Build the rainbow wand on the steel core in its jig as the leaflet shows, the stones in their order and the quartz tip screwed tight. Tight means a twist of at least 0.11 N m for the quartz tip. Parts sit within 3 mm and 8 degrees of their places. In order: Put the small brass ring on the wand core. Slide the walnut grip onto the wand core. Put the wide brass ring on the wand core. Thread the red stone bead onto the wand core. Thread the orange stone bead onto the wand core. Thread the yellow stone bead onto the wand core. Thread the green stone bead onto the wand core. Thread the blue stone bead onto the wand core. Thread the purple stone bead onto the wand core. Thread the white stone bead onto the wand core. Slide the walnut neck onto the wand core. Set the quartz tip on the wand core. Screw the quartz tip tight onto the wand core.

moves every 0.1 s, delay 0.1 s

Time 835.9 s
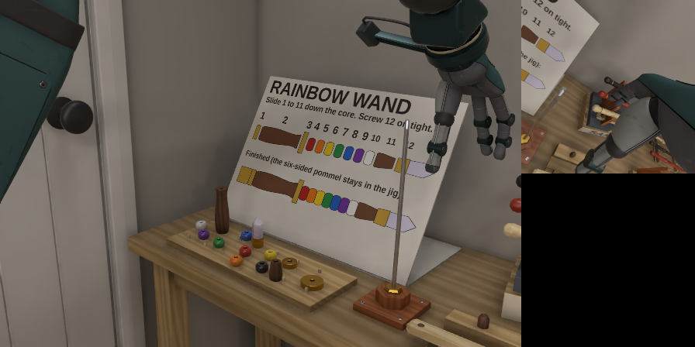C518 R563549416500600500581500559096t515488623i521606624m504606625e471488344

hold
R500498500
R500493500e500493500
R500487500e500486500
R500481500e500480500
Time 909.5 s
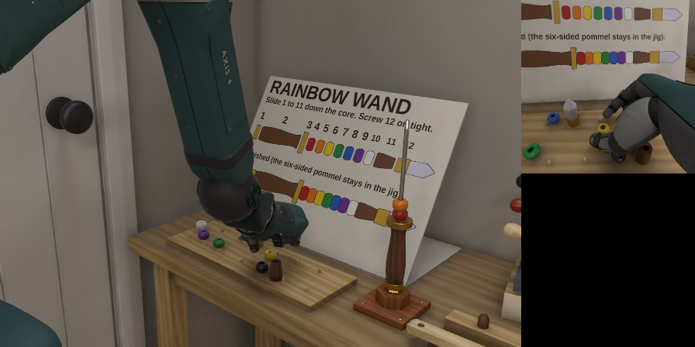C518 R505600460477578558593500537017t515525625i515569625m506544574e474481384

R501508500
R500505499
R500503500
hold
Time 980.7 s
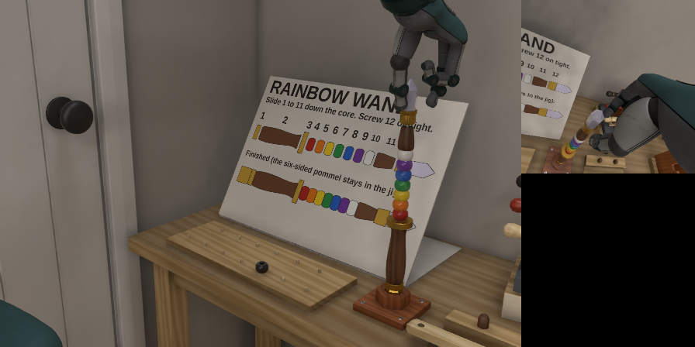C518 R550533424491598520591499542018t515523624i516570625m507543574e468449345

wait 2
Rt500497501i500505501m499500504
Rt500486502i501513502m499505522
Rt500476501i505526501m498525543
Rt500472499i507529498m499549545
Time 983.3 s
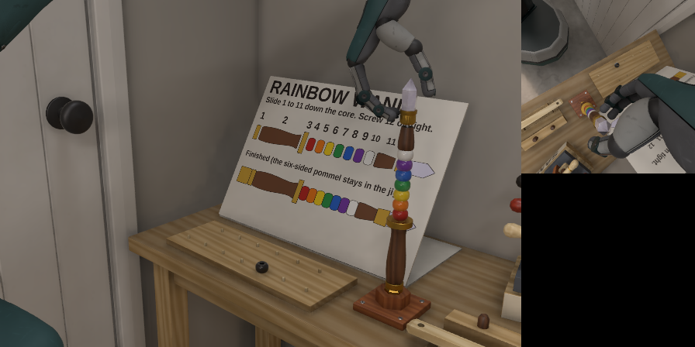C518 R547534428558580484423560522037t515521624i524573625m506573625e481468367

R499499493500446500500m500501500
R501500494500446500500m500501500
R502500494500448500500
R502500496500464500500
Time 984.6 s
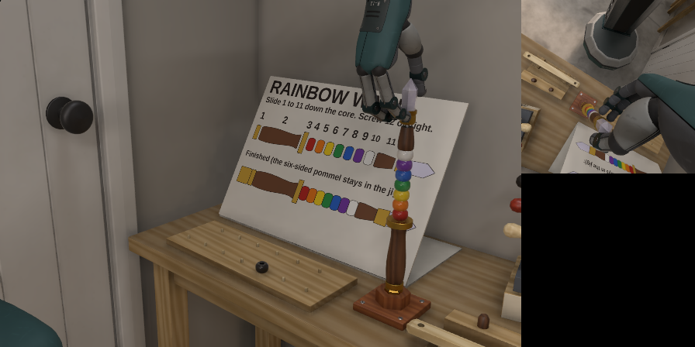C518 R547534427548580536436560453028t515525624i524568625m506568625e478461361

Rt500504500i500495500m500495500
Rt500499500i500495500m500501500
Rt500503499i499499499m500499499
Rt501510497i499497498m500497498
R500500501500501500500t501514496i499496498m500495498
R499500503500519500500t501512497
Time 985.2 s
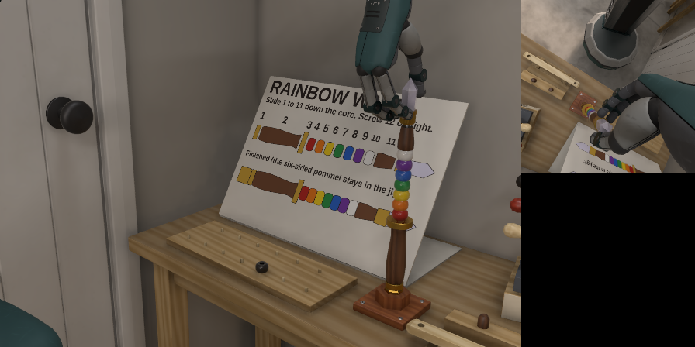C518 R547534427548580536436560453023t515527624i524564625m506566625e478461361

R498500505500542500500t501512497i499495499m500493498
R498500507500555500500t501513497i499494499m500492498
R500500507500558500500
R502500507500559499500t501514496i499493498m499491497
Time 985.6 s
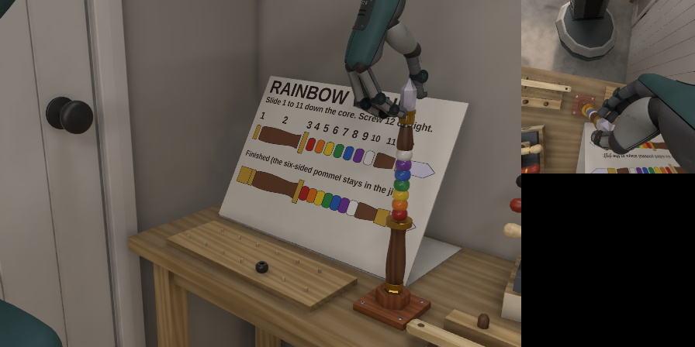C518 R547534428559580509421560488022t515529624i524564625m506567625e479465365

R503501507501559499500
R504501506501559499500
R505500504500559499500
R506500503500559500500
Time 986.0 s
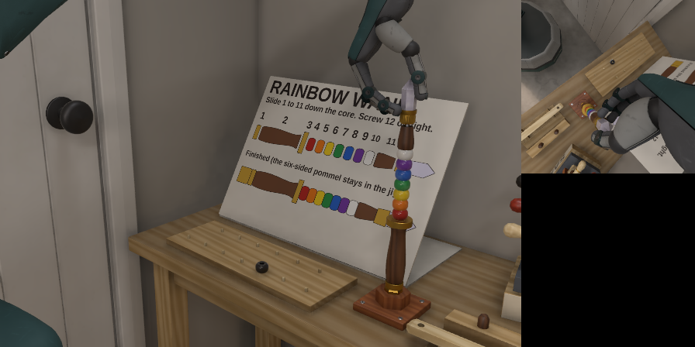C518 R547534429546580461439560551021t515529624i524563625m506567625e484473370

R507500502500559500500
R507500501500559499500
R507500500500559499500
R507500498500559500500
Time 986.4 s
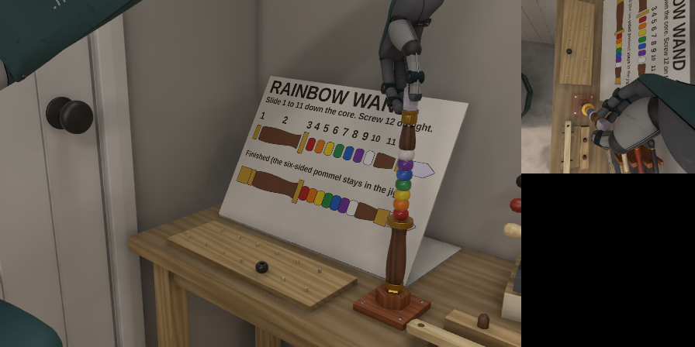C518 R548534429501580440499560580021t515529624i524563625m506567625e490482373

R506501496500559500500
R505500495500559500500t501509498i499496499m501493498
R504500494500559500500i499497499
R503500494500559500500
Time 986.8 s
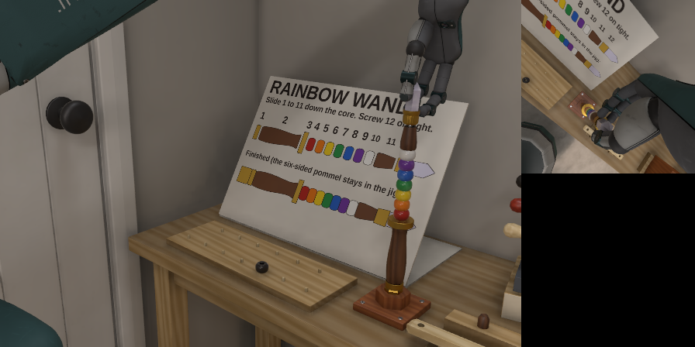C518 R549534428456580460559560554021t515529624i524563625m506567625e493482370

R502500493500559501500
R500500493500559501500
R498500493500559500500
R497500493500559500500
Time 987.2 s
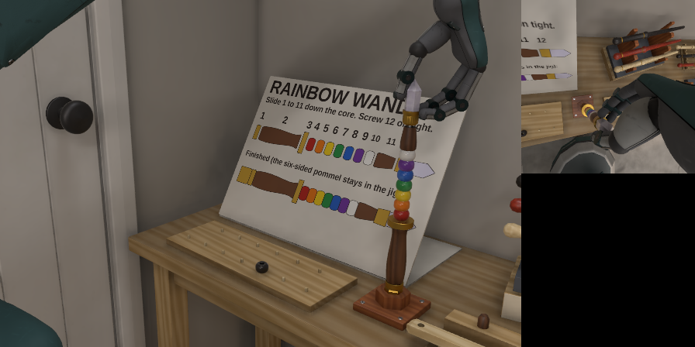C518 R550534428440580507580560491022t515528624i524564625m507567625e490473364

R496500494500558501500
R495500495500558501500t501511497i499496499
R494500497500559501500
R493500498500559500500t501513496i499495499m499492497
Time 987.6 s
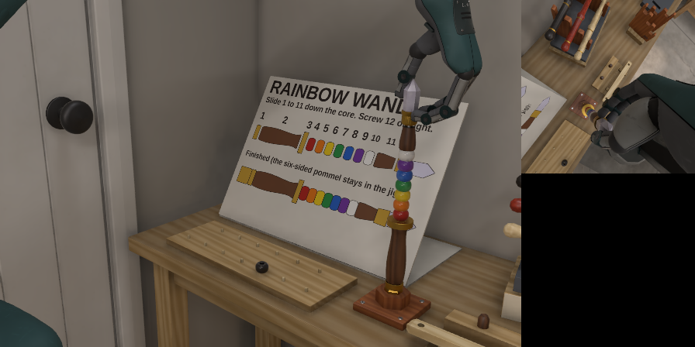C518 R549534426471580553539560430022t515528624i524564625m507567625e483463359

R493500500500559500500t501515496i499494499m499491497
R493500501500559500500
R493500502500558500500
R496500502500540500500t501514496
